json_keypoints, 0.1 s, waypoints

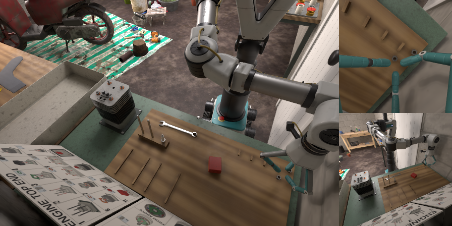R 591 162 32, 0 1 -100, 6 100 1, 21, tips 0 -17 168, 15 9 168, -15 9 167. Base. Camera 905 -74 662, -57 -25 -78, -32 94 -7
{"arm": {"points": [591.0, 161.6, 151.7, 589.3, 141.7, 31.6, 591.7, 183.1, 31.9], "thumb": [0.0, -17.1, 167.7], "index": [15.0, 8.5, 167.6], "middle": [-14.7, 8.6, 167.2]}, "base": [0.0, 0.0, 0.000]}

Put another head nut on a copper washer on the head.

{"arm": {"points": [591.4, 161.5, 147.2, 589.7, 141.4, 27.1, 592.1, 183.0, 27.4], "index": [15.5, 8.3, 167.6], "middle": [-14.8, 8.6, 167.2]}, "base": [-0.3, -0.1, 0.000]}
